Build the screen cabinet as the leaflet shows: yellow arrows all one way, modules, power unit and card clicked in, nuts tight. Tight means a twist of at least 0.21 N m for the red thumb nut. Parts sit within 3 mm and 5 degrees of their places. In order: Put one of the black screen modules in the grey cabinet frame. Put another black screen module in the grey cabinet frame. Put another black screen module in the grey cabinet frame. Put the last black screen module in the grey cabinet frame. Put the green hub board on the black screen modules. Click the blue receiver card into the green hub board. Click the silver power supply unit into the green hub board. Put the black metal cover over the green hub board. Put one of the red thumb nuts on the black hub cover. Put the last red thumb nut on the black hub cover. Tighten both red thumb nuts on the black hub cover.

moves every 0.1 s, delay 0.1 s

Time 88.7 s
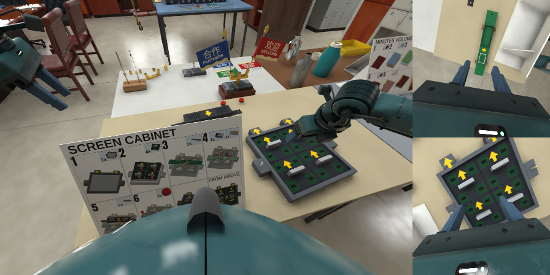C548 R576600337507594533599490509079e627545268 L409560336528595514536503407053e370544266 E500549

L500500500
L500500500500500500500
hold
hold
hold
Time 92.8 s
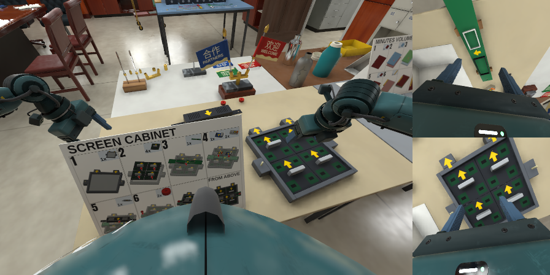C548 R576600337507594533599490509079e627544268 L412602339530595512504487599085e369543263 E500549

L489522486491471497500
L493521489493476497500
L499517494496487498500
L502513499498496500500
L503509502
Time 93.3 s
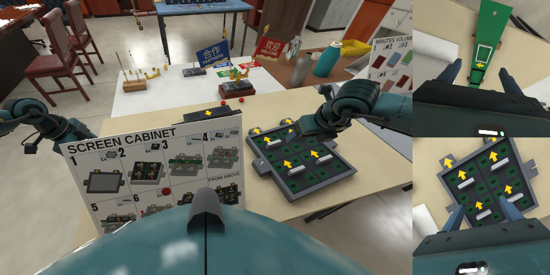C548 R576600337507594533599490509079e627544268 L409612333530595512464500593085e367544257 E500549

L502507501
L502504500
L501502500
hold
hold
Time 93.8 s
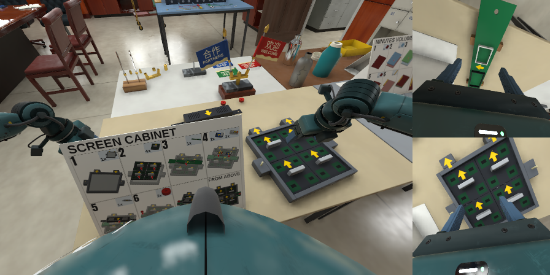C548 R576600337507594533599490509079e627544268 L410615334530595511464500593085e368545258 E500549

hold
L502510503500500499489
L504521505
L506527505
L507527504501500499500
L506521503e504505508
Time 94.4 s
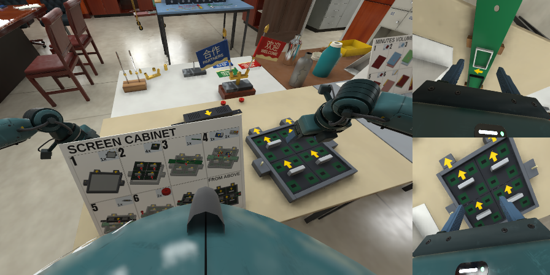C548 R576600337507594533599490509079e627544268 L411622335531594511464501593074e369548262 E500549

L505515502
L503507501
hold
hold
L499500500500500500460
